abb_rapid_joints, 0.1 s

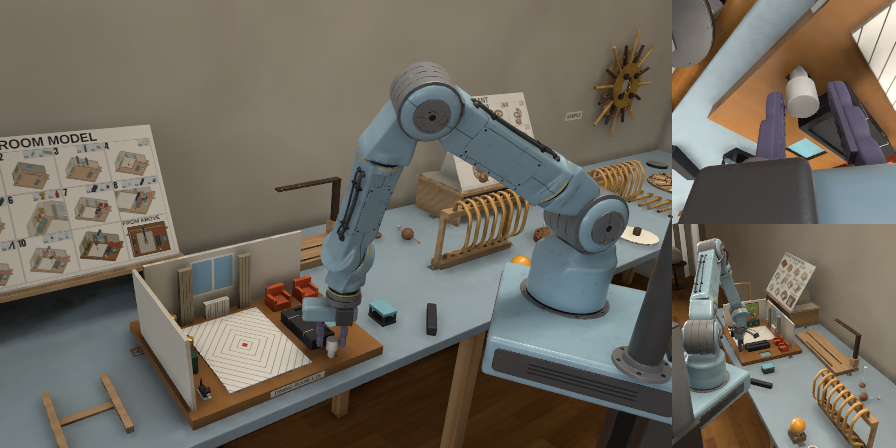R joints -38 54 -18 118 -112 -20 35, 460 177 36, 0 2 -100, 90 43 1, 33. Torso joints 586. Base. Camera 176 1079 702, 30 -87 -40, -93 -35 7
MoveAbsJ [-37.7,54.5,-18.3,118.2,-111.9,-20.3,34.8], vmax, fine, tool0;
g_MoveTo 33.2;
Set_torso [586.5];
Set_base [0.0,0.0,0.0];

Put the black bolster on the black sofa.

MoveAbsJ [-39.4,52.5,-20.6,119.1,-113.2,-22.5,37.2], vmax, fine, tool0;
g_MoveTo 30.2;
